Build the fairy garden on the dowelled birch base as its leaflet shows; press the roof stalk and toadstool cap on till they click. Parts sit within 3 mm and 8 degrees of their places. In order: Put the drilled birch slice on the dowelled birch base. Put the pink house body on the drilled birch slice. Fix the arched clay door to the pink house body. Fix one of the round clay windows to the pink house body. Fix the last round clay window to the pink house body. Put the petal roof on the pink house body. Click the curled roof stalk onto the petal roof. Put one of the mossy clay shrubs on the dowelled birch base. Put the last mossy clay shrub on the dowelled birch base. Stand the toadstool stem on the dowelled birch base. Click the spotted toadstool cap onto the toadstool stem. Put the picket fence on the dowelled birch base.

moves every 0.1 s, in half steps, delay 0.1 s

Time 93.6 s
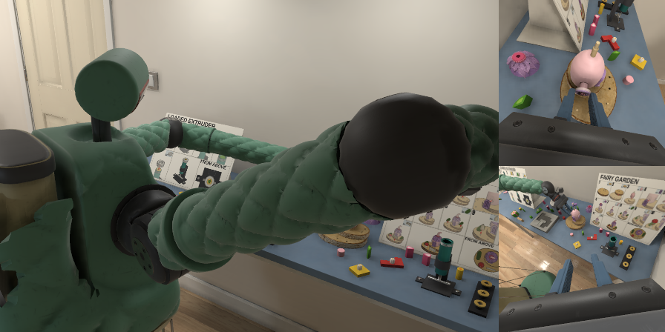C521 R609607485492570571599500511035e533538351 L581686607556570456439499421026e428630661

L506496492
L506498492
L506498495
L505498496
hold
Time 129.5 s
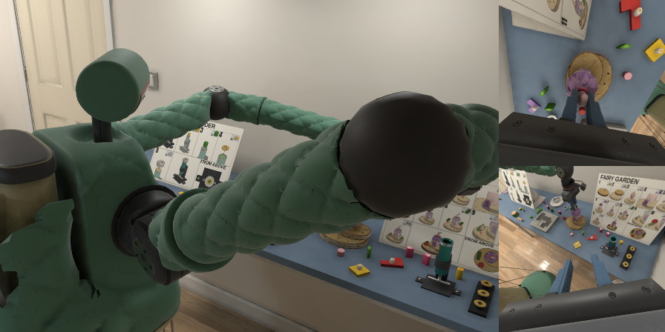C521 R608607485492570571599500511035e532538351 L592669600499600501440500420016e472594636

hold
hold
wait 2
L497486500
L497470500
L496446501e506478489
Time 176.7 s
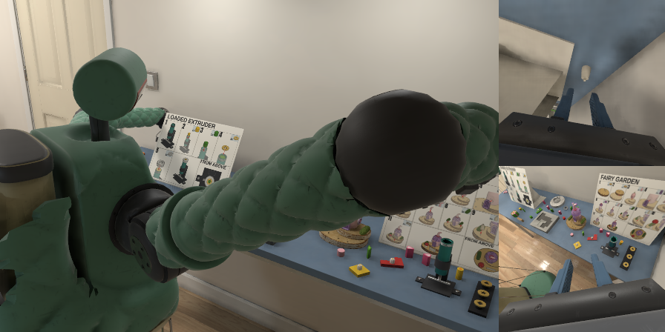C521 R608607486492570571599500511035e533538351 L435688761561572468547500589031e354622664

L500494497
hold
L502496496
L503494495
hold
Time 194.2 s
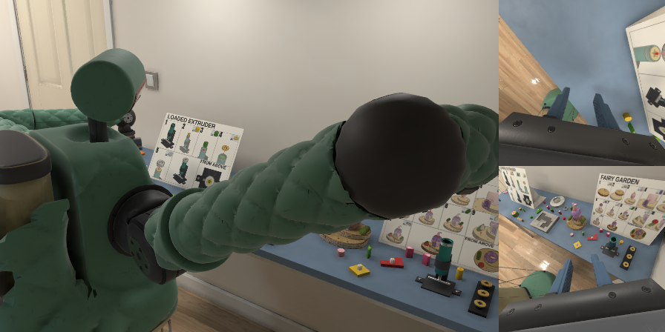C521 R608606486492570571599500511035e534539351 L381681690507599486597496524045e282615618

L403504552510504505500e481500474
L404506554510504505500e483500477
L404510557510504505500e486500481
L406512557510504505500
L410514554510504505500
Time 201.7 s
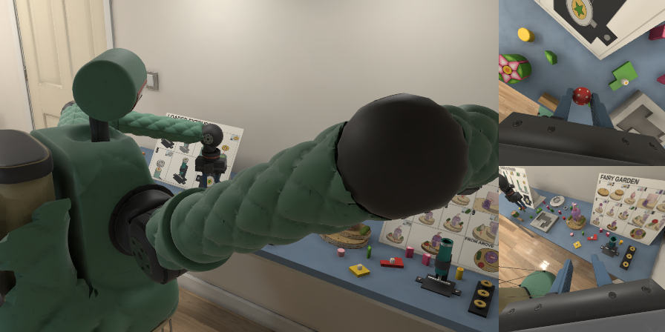C521 R608607485492570571599500511035e534539351 L472684646499600501599502485032e345616661

L599492446502508499500
L598492445500506497500
L598494445499506498500e620502513
L598494445500508500500e626496508
L598492445500508500500
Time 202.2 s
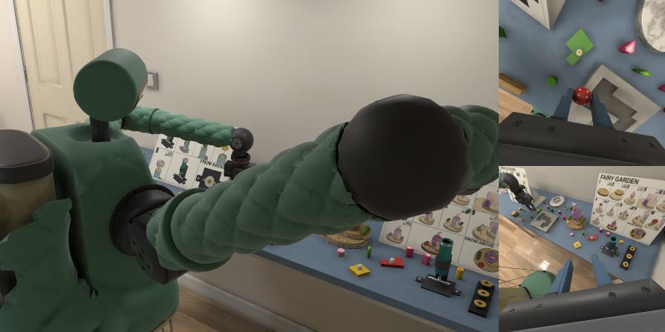C521 R608606485492570571599500511035e533539351 L499682632499600501598501479032e376616668

L595494447499506498500
L599492446500506497500
L597492448502508499500e623500484
L596492446500508500500e619500479
Re513498509 L598492445499508498500e617500473
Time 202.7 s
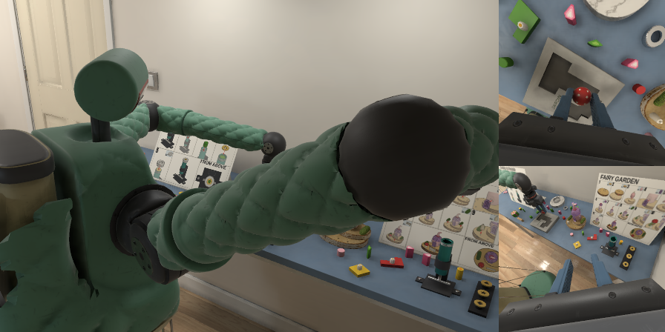C521 R608607485492570571599500511035e533539351 L526681618498600501596502472032e407616667

L596494446500506497500e613506469
L596492446502506499500e618502462
L596490446500508500500e612500459
L598490445499508498500
L595492447500506497500
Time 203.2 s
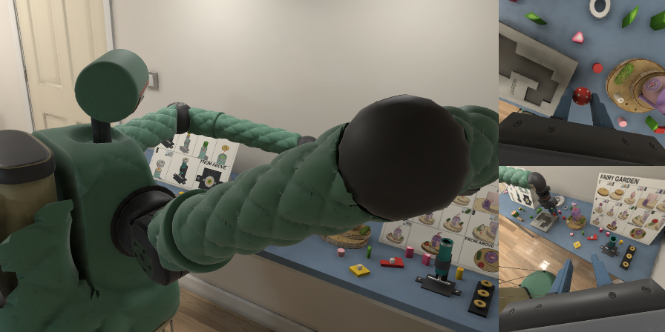C521 R609607485492570571599500511035e533539351 L553680604498600501594502466032e437615658

L587496451502506499500
L568504460502506499500e581506454
Re516498510 L549512471
L525518486499502498500
L506518498
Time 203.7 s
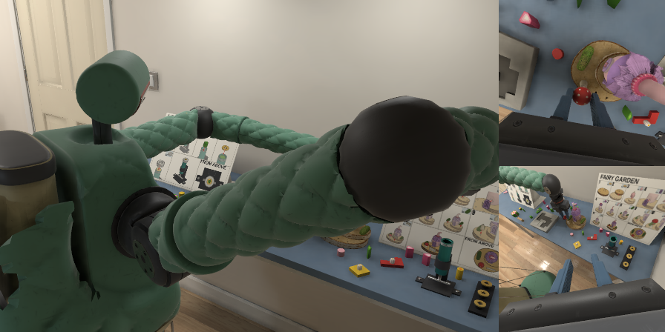C521 R609607485492570571599500511035e533539351 L573681593498600501592502462032e458615648

L496514501
hold
hold
hold
hold
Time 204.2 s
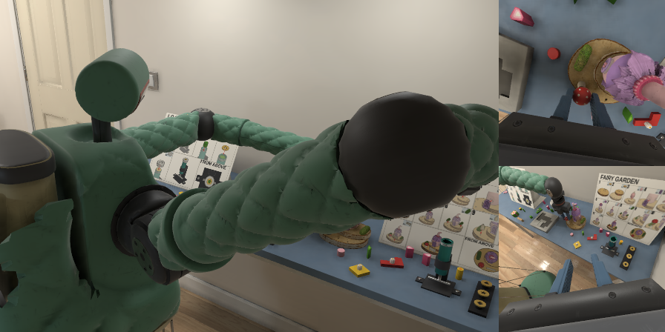C521 R608607485492570571599500511035e533538351 L573684593499600501592501461032e459617647

hold
L494498502
hold
hold
L497496500
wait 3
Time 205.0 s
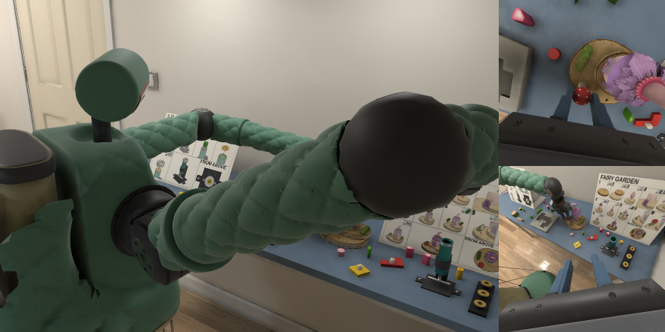C521 R608607485492570571599500511035e533538351 L572684593499600501592501461032e459617647

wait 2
L497506500
L497516500
L497520500
L498516501502500499500
L498512501
L497508500
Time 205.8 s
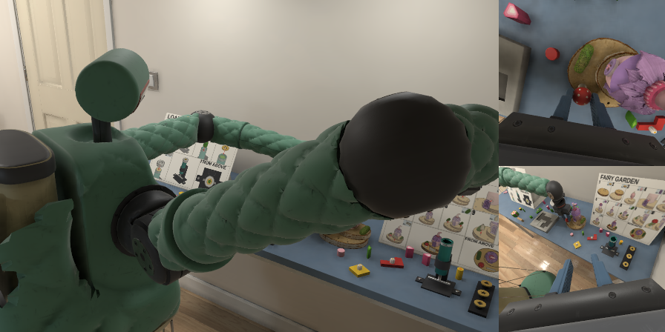C521 R608607485492570571599500511035e533538351 L572688593499600501592501461032e459619647

L497506500
L497506500
hold
hold
hold
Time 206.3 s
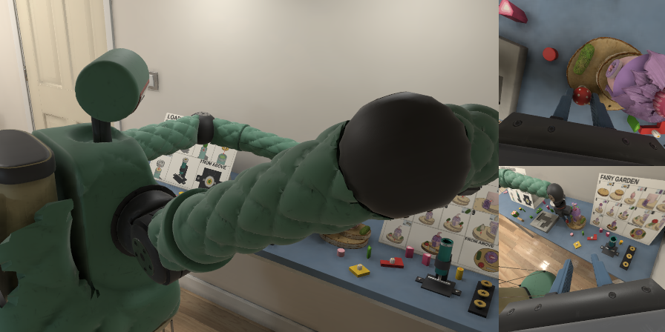C521 R608607485492570571599500511035e533538351 L572691593499600501592501461032e459621647

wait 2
L497502500
L497506500
L497508500
L497512500
L497514500
L497516500
hold
L497518500
hold
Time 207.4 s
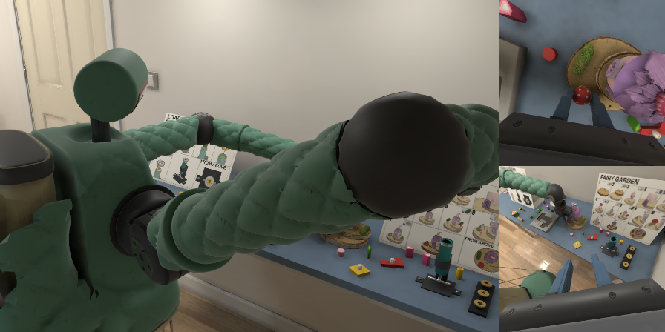C521 R608607485492570571599500511035e533538351 L572691593499600501592501461032e459621647

L497516500498500501504
hold
L497516500500500500500
hold
hold
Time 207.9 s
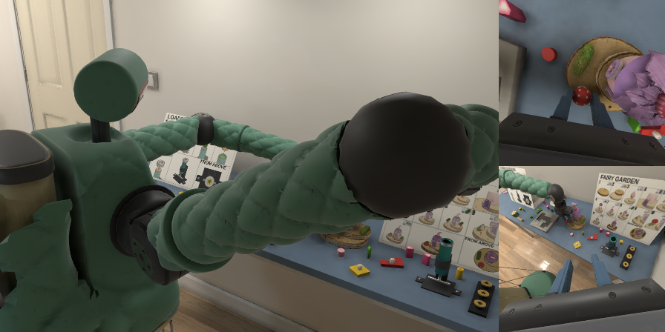C521 R608607485492570571599500511035e533538351 L573691593499600501592501461033e459621647

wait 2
L497508500
L497504500
L497500500
L497496500
L497494500
hold
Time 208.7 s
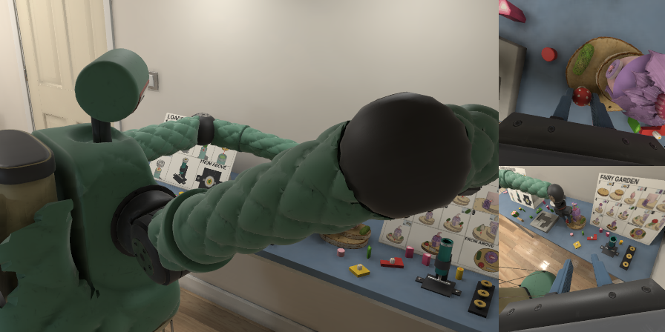C521 R609607485492570571599500511035e533538351 L573691593499600501592502461033e459621647

hold
L496494501
hold
L497496500
hold
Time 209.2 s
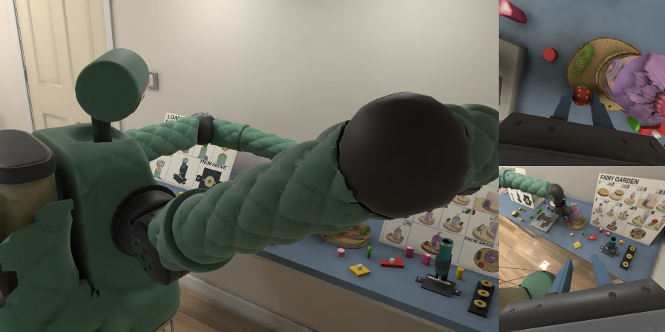C521 R608607485492570571599500511035e533538351 L573691593499600501592501461033e459621647

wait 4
L497498500
L497500500
L497502500
L497500500500500500510
hold
hold
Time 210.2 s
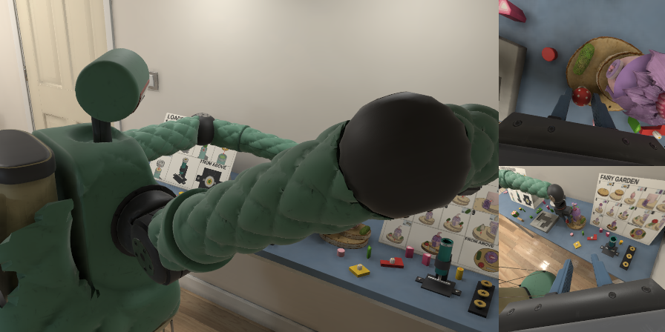C521 R608607485492570571599500511035e533538351 L572691593499600501592501461043e459621647

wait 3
L497486500
L494472500
L482452500500502500500
L462442501500506500521e484476512
Re516502510 L433440502500508500500e460470524
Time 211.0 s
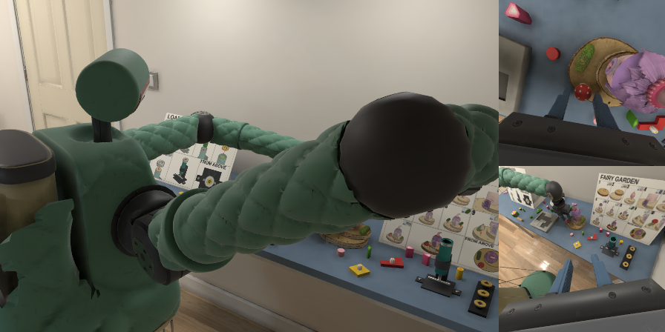C521 R609607485492570571599500511035e533538351 L571686593499600501592502461043e458619648

L411444501500510500500e445476534
Re518506511 L400450507500510500500e431480536
L397456515498510501500e424482537
L397466528498510501500e419490535
Re519504507 L401472541498512501500e411494535
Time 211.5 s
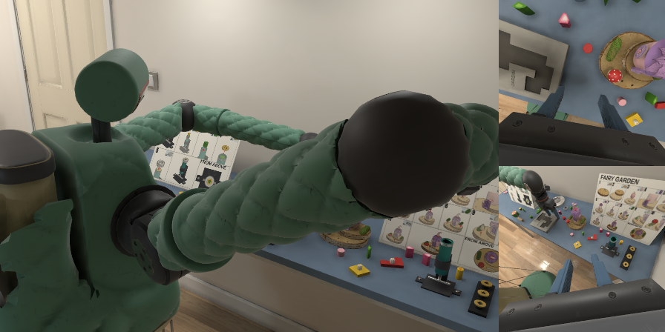C521 R608607485492570571599500511035e533538351 L549673594500600501588501453064e440611657

L400480552498512501500e404496533
L401488557498510501500e397502531
L405486558500510500500e403498523
L406488563501510502500
L409490563500512503500
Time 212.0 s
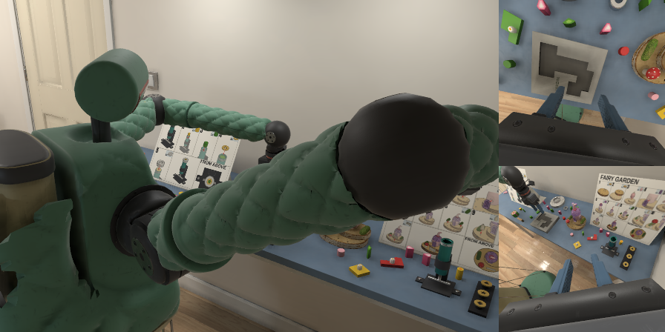C521 R608607485492569572599500511035e533538351 L523668607500600501583500444064e411609666

L410492564498512501500
L410492567500510500500e390502508
L408494568500510500500e391502502
L410494567500510500500e398500495
L410496570500512503500
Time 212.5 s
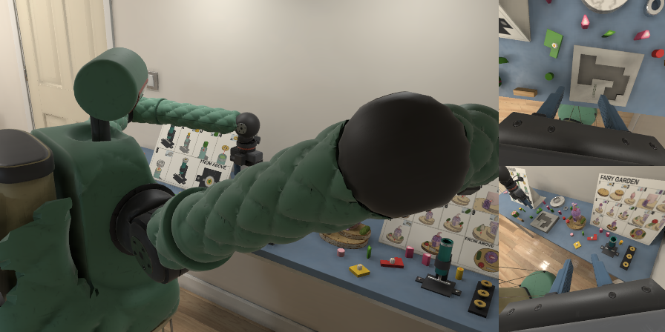C521 R608607485492569572599500511035e533538351 L499666624500600501577501436064e381610668

L414494569500512500500
L411496569500510500500
L410496570500510500500
L413496570500510500500
L414496572501510502500e411500474
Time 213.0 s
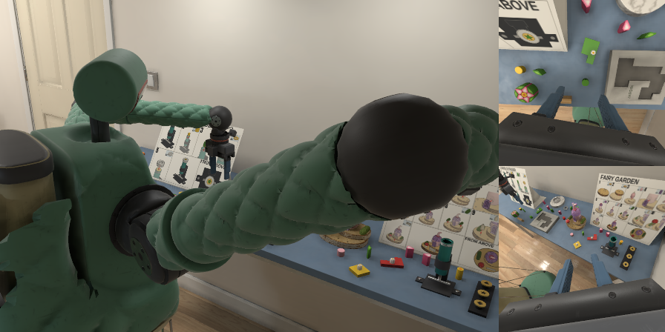C521 R608607485492569572599500511035e533539351 L476665643500600500570500428064e351612663

L414498572501510502500
L415498570500512500500
L415500570500512500500
L415496570501510502500
L415498570501510502500
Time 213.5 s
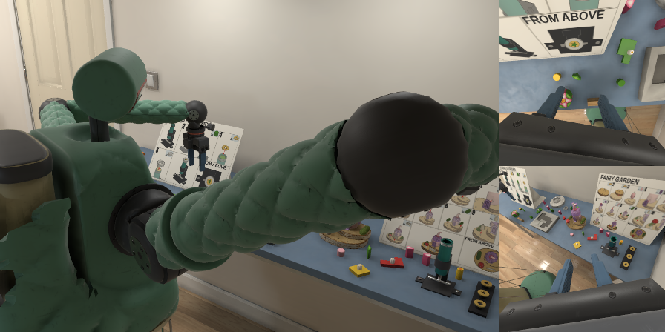C521 R608607485492570571599500511035e534539351 L450665664500600500561500421064e322613652

L418500571500510500500
L417500572500510500500
L418498571500510500500
L417500572501512502500
L418502573501512502500
